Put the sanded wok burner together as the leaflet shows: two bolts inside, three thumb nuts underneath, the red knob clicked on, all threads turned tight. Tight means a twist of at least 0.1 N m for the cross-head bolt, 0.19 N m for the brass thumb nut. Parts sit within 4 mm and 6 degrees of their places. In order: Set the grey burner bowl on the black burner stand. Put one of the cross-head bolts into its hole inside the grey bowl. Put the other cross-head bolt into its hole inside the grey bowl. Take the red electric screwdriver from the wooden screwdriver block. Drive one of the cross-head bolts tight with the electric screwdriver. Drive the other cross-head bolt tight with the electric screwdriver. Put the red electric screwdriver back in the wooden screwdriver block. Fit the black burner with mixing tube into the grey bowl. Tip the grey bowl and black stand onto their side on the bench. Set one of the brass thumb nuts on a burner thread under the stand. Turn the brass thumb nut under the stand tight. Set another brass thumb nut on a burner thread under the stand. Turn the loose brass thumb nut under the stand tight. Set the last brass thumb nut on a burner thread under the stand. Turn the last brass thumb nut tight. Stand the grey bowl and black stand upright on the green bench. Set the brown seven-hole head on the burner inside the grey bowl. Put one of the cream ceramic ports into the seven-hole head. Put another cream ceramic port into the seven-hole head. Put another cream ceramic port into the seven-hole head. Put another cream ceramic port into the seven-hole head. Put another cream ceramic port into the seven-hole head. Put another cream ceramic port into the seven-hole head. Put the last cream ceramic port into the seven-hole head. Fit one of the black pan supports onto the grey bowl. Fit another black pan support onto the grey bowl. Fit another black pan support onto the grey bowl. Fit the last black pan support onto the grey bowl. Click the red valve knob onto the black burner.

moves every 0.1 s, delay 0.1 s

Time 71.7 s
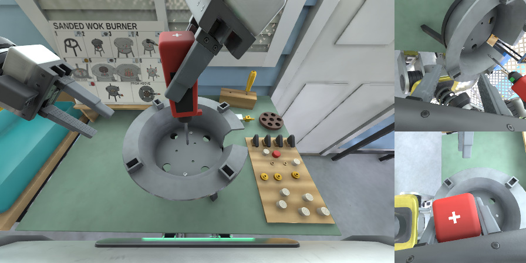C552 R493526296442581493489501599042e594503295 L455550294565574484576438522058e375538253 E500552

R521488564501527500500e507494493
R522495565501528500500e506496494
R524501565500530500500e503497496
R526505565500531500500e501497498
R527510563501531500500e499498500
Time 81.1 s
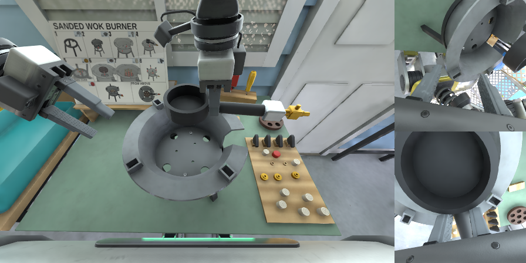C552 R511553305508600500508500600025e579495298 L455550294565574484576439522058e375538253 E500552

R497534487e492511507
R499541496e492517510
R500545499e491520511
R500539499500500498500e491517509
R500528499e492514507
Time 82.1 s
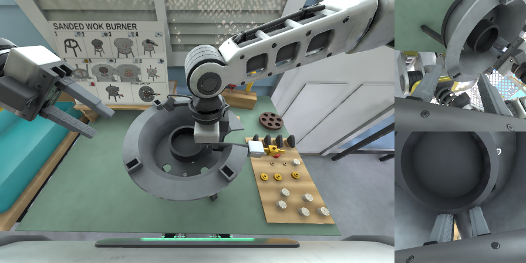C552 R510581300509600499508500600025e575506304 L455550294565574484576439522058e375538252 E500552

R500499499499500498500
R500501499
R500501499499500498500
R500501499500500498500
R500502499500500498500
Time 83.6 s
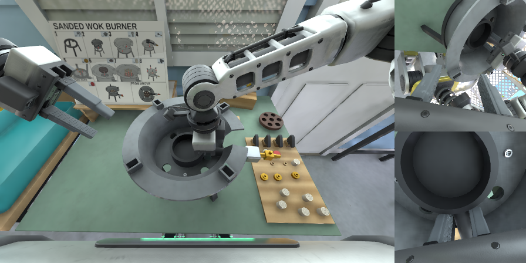C552 R510588299511599498508501600025e572510306 L455550294565574484576439522058e375538253 E500552

Re499500501
Re498498500
hold
hold
R500497500
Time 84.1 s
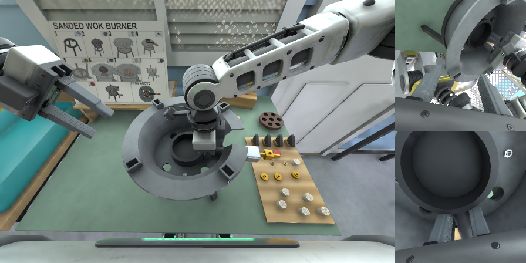C552 R510588299511599498508501600025e572509305 L455550294565574484576439522058e375538253 E500552

hold
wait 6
R500496500500500499517
R500500500500500500500
hold
hold
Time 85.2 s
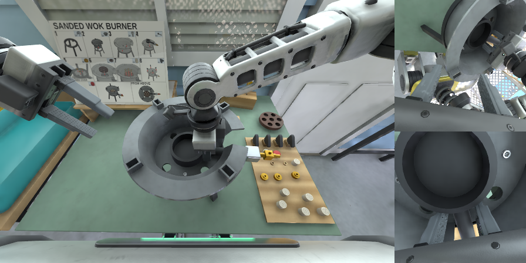C552 R510588300511599499508501600042e572509305 L455550294565574484576438522058e375538253 E500552

hold
hold
hold
R500492499
R500480499
R501465500
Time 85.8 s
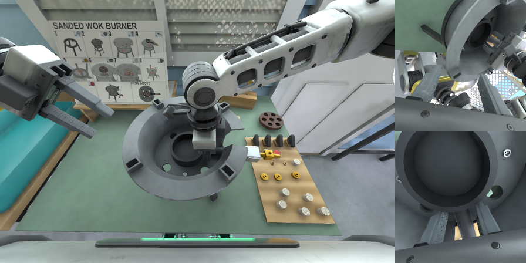C552 R510585299511599498508501600042e572509305 L455550294565574484576439522058e375538253 E500552

R501451500500500500460 L500500500500500500504
R504450499498503501460e512477488 L508501502500500502500
R509459497494507503470e520484488 L520503505500500505500
R523471494489513506500 L535503510499499509500
R538481490485520508500 L547500514499498514500
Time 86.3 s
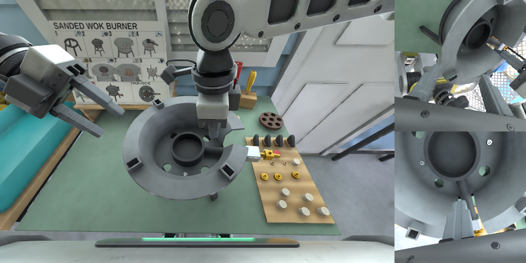C552 R513563298508599492515507599000e579499300 L461551295561577484579442522062e378541259 E500552

R546490488482525510500 L555497516499498519500
R546497488480527511500 L557494516500498523500
R542502489479528512500 L557494515500498525500e570455564
R539504491479528512500 L557497515499498526500
R536506492479528512500e542526452 L556501515499497526500e574430530
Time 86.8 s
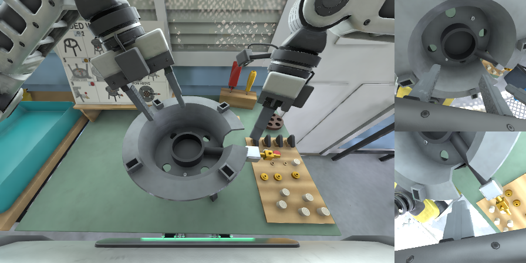C552 R536560292477590462552544573000e611510284 L489549304527595484594477526062e408534298 E500552

R534508494479527511500 L556505515499497526500e579429515
R532509494480527511500 L553509515500497524500e585447504
R531511496480527511500 L553514513499498522500e590470495
R530514498480527511500 L549519511499498518500e584483487
R529516499480527511500 L541525507499499514500e572500485
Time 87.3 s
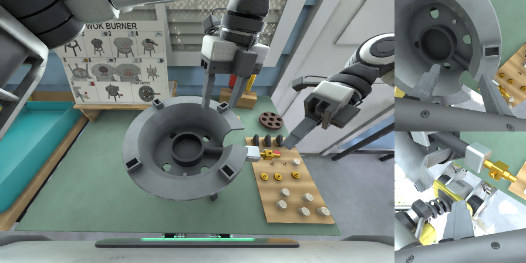C552 R554564290438563454563576519000e629523258 L518554311483597483593522531062e452506305 E500552

R528519500480527511500 L527528503499499509500
R526524502480528511500 L510528499499500505500
R523529504479528512500 L500521498
R518535507479527512500 L499510499500500500500
R512532507484522509500
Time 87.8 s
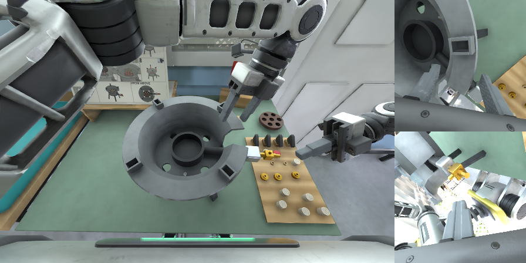C552 R568577291408532477539583460000e632530240 L526566312470594482588535531062e474510301 E500552

R505518504492511504500
hold
hold
hold
hold
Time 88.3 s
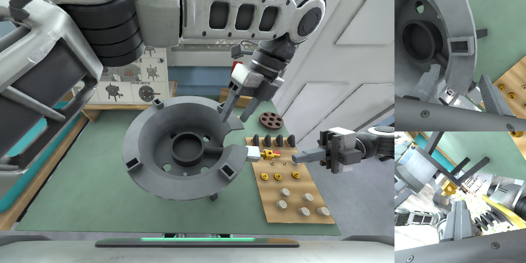C552 R570584292404524487527580446000e632531240 L527566312470594482588534532062e474510302 E500552

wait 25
Re500500499
Re500500499
Re500500499
Re500499499
Re498527483
R499502500499501500500e496540477 L499502499
R496510503496505502500e495547475 L496511497
R492520506492511504500 L493520495
R490524509490513506500 L491523495499501500500
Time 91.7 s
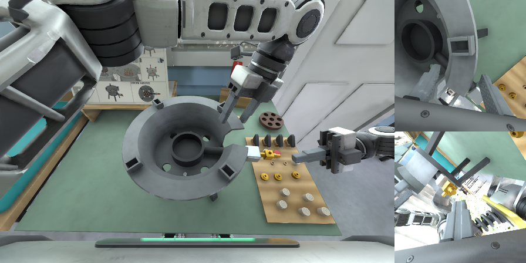C552 R569584292403524490525579444000e632531239 L526567312470594482589534531062e473510302 E500552

R487522511490514508500 L493518496
R480521511491512509500 L496511498500500500500
R478517509494507508500e496537499 Le500481505
R477513507497502507500e496525509 Le501474505
R473512507e496521515 Le501472506
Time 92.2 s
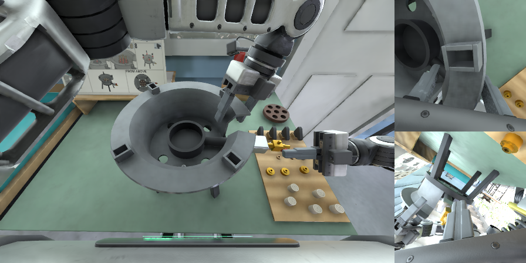C552 R563582295402521507510571430000e632535231 L523563310470594482589534531062e470508303 E500552

R471513506e496521516 Le501473506
R470513507e496521516 Le501473506
Re496522516 L500500500500500500460e501473506
Re496522516 L500500500500500500460e501473506
Re496522516 L500500500500500500460e501473506
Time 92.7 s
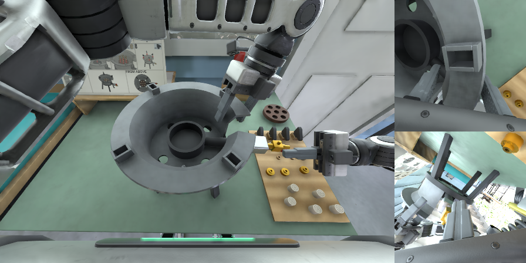C552 R563582295402521507510571430000e632535231 L523563310470594482589534531048e470508303 E500552

Re496522516 L502501500500500499490e500473506
Re496522516 L502500500500500498490e500473506
Re496522516 L502500500500500498490e499479508
Re496522516 Le497489512
Re496522516 Le496493514
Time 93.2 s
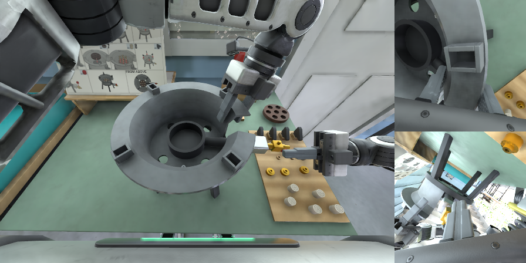C552 R563582295402521507510571430000e632535231 L522563310469593481588536531044e471503301 E500552

Re496522516 Le496493514
Re496522516 Le496493514
Re496522516 Le496493514
Re496522516 Le496493514
Re496522516 Le496493514
Re496522516 Le496493514
Re496522516 Le496493514
Re496522516 Le496493514
Re496522516 Le496493514
Re496522516 Le496493514
Re496522516 Le496493514
Re496522516 Le496493514
R500500500500500500500 L500500500500500500500
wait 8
R501500500500499499500
